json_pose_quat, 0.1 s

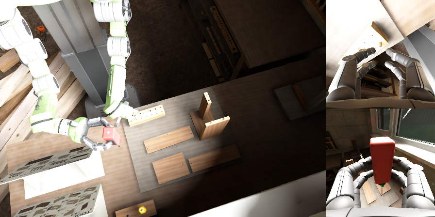R 584 63 1299, 45 88 -17, 89 -46 0, 35, tips 18 -23 145, 18 28 146, -18 28 146, -18 -23 145. L 345 144 911, -25 23 -94, -69 -72 1, 23, tips 18 19 146, 18 -19 147, -18 -18 146, -18 19 147. Base. Camera 901 188 2208, -37 10 -92, 30 95 -2
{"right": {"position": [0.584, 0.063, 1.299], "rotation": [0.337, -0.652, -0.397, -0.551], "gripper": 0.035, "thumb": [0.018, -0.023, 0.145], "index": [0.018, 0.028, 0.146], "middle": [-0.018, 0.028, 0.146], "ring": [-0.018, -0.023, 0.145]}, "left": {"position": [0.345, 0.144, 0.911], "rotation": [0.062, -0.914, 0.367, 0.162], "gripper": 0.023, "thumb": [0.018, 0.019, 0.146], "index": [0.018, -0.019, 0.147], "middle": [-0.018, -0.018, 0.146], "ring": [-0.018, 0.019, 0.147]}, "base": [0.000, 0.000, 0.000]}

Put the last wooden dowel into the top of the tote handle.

{"right": {"position": [0.583, 0.063, 1.299], "gripper": 0.020, "thumb": [0.019, 0.015, 0.124], "index": [0.017, -0.026, 0.113], "middle": [-0.019, -0.026, 0.113], "ring": [-0.019, 0.026, 0.110]}, "left": {"position": [0.345, 0.145, 0.902], "rotation": [0.066, -0.914, 0.366, 0.163], "index": [0.018, -0.020, 0.146]}}
